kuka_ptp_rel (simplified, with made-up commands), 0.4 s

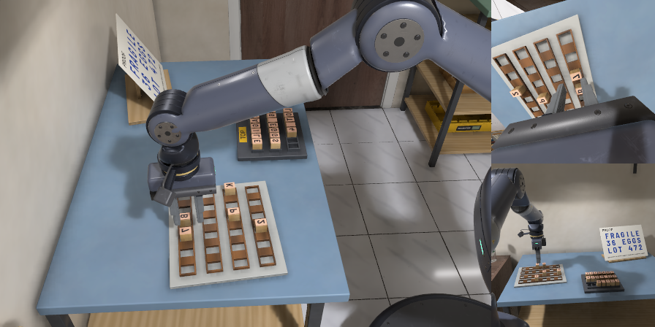R joints -12 72 41 0 67 78, 678 136 63, -1 0 -100, 91 41 -1, 31. Torso joints 549. Camera 406 643 698, 22 -71 -67, -96 -29 -1

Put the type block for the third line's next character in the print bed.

PTP_REL {A1 -0.87, A2 1.93, A3 -2.71, A4 0.00, A5 0.78, A6 0.87}
